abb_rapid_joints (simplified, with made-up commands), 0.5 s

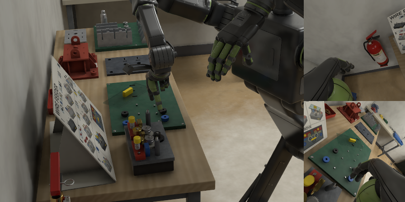R joints 116 25 -122 108 -67 101 0, 377 -182 1009, -7 3 -100, -33 -94 -1, 71, tips 15 -12 123, 24 75 126, 6 74 125, -10 40 66, -21 39 60. L joints 128 54 -80 113 95 -100 60, 403 211 1278, 0 0 -100, -100 0 0, 96, tips 15 12 123, 21 -106 124, 4 -106 125, -13 -107 122, -28 -104 102. Torso joints 447. Base. Camera 1109 1028 1766, -45 -76 -47, -85 53 -4
T_ROB_R: MoveAbsJ [116.2,24.5,-121.9,108.0,-67.0,101.1,-0.1], v10, fine, tool0;
T_ROB_R: g_MoveTo 71.1;
T_ROB_R: Set_thumb [15.3,-11.7,123.2];
T_ROB_R: Set_index [23.9,74.5,125.6];
T_ROB_R: Set_middle [6.0,74.3,125.3];
T_ROB_R: Set_ring [-9.7,40.3,66.2];
T_ROB_R: Set_little [-21.2,39.2,59.5];
T_ROB_L: MoveAbsJ [128.1,53.8,-79.5,112.8,95.1,-100.2,59.6], v10, fine, tool0;
T_ROB_L: g_MoveTo 96.0;
T_ROB_L: Set_thumb [15.0,12.0,123.1];
T_ROB_L: Set_index [21.1,-105.6,124.2];
T_ROB_L: Set_middle [4.0,-106.2,125.3];
T_ROB_L: Set_ring [-12.5,-106.9,121.5];
T_ROB_L: Set_little [-28.1,-104.4,102.2];
Set_torso [447.1];
Set_base [0.0,0.0,0.0];

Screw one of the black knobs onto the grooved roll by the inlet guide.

T_ROB_R: MoveAbsJ [118.4,42.4,-133.3,132.4,-82.9,95.7,7.2], v300, fine, tool0;
T_ROB_R: g_MoveTo 48.9;
T_ROB_R: Set_thumb [15.4,6.5,124.2];
T_ROB_R: Set_index [23.8,68.9,125.6];
T_ROB_R: Set_middle [6.0,69.7,125.3];
T_ROB_R: Set_ring [-10.6,40.3,66.2];
T_ROB_R: Set_little [-20.9,39.0,59.6];
T_ROB_L: MoveAbsJ [128.1,53.8,-79.6,112.7,95.0,-100.2,59.5], v10, fine, tool0;
